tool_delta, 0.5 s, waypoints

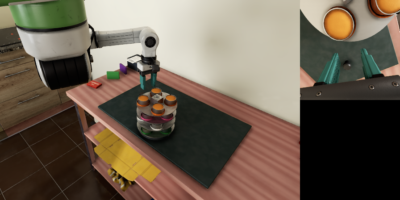R 2 496 796, 0 100 -1, -86 -1 -50, 46. Base. Camera 684, 1 59 80, 100 -2 0

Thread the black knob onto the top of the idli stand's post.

R386477595500499487500 B500500500
